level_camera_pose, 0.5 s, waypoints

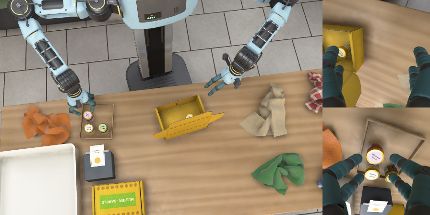R -360 1307 454, 6 98 -17, 95 0 30, 41, tips 19 -29 130, 19 28 131, -19 29 131, -19 -29 131. L 240 1261 533, -25 96 -10, 91 27 32, 112, tips 19 66 131, 19 -66 131, -19 -66 132, -19 66 131. Base. Camera 1411, -2 94 33, 100 2 0
R410827364506598483595500530041t500500500i500500500m500500500r500500500 L560815383475596490591527532112t500500500i500500500m500500500r500500500 B500500500

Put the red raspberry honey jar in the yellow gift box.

R411840360505598483595500530041r500499500 L560815383475596489591527532112
